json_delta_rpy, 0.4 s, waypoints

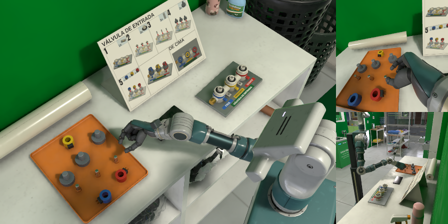R 554 -174 987, 42 65 -64, 84 -54 0, 14, tips 15 26 124, 15 67 126, 6 44 74, -9 40 66, -21 39 60. Base. Camera 147 392 2127, 23 -54 -81, -91 -41 1

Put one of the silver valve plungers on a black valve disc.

{"arm": {"position": {"x": 19.0, "y": 28.9, "z": -48.4}, "thumb": {"thumb_x": -0.2, "thumb_y": 0.4, "thumb_z": 0.1}, "index": {"index_x": -0.2, "index_y": 0.1, "index_z": 0.0}, "middle": {"middle_x": -0.1, "middle_y": 0.2, "middle_z": 0.1}, "ring": {"ring_x": -0.1, "ring_y": 0.3, "ring_z": -0.1}, "little": {"little_x": 0.2, "little_y": 0.0, "little_z": 0.1}}, "base": {"forward": 0.0, "left": 0.1, "turn_left": 0.0}}
